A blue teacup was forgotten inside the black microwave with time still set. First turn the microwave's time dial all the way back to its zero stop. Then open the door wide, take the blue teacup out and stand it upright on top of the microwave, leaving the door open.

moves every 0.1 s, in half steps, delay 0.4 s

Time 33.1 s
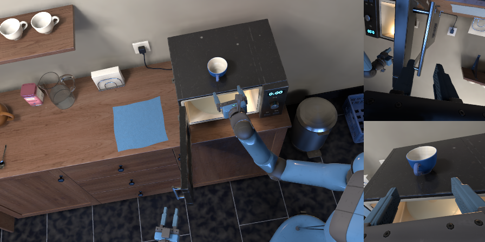C564 R507857453476531592597500525094e559908382 L445899340514500599401500514036e511928272

hold
hold
hold
hold
hold
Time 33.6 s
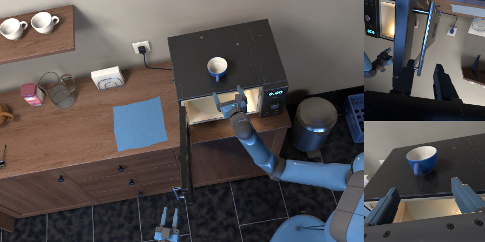C564 R507857453476531592597500525094e559908382 L445899340514500599401500514036e511928272

done
